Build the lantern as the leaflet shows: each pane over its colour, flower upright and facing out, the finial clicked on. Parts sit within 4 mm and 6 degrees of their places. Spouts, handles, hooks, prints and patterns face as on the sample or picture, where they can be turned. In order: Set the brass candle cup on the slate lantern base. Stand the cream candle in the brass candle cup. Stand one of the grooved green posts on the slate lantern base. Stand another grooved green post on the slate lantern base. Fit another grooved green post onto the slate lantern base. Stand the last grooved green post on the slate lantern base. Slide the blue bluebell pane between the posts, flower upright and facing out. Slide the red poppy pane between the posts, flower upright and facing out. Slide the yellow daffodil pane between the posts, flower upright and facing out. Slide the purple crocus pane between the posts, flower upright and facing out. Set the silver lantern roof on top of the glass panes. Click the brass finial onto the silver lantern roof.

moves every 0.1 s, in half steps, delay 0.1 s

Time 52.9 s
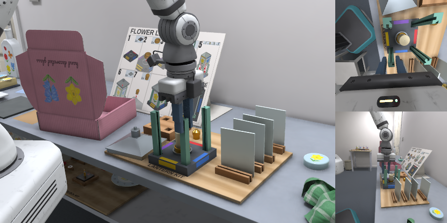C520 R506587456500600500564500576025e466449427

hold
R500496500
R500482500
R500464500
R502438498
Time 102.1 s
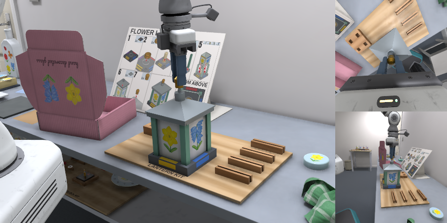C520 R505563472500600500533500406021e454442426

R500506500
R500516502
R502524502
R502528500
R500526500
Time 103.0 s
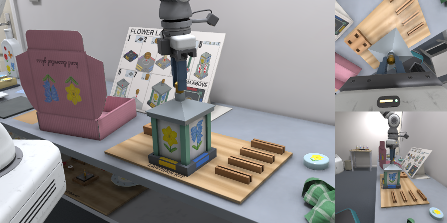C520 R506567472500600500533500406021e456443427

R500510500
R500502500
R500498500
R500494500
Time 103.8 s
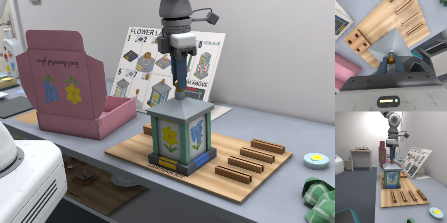C520 R506566472500600500533500406021e455443427

hold
hold
hold
R500506500
R500512500500500500519
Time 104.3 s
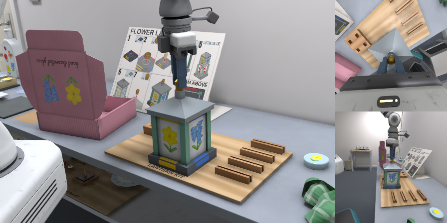C520 R506565472500600500533500406021e455442426

hold
hold
hold
hold
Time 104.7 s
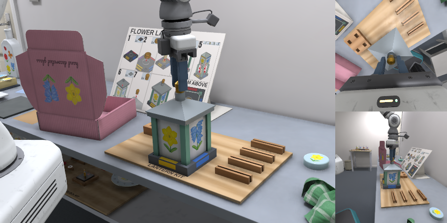C520 R506567472500600500533500406036e456443427

hold
R500498500
R500486500
R500470498
R498448498
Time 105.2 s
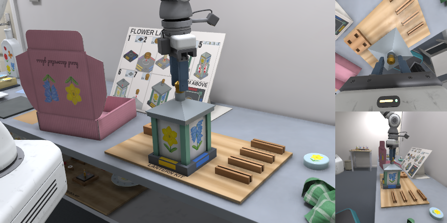C520 R506566472500600500533500406040e455443427

R496430496
R488422490
R482426482
R480442480
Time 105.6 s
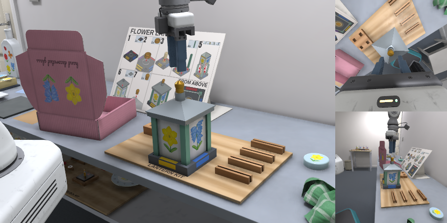C520 R505554472500600500533500406040e449438421

R482460482
R486476486
R490486490
R494494496
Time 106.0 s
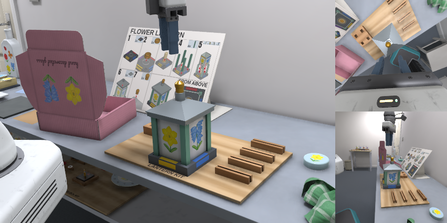C520 R501543468500600500533500406040e442434415

hold
hold
hold
hold
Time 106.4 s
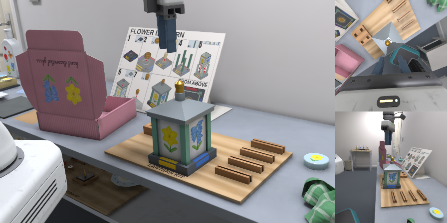C520 R500542467500600500533500406040e441434414

hold
hold
hold
hold
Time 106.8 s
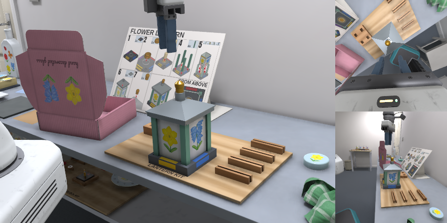C520 R500542467500600500533500406040e441434414

hold
hold
hold
hold
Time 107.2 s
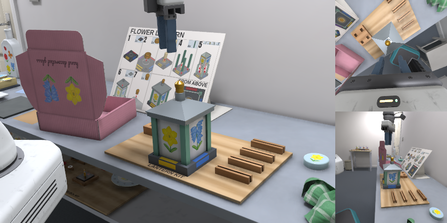C520 R500542467500600500533500406040e441434414

done
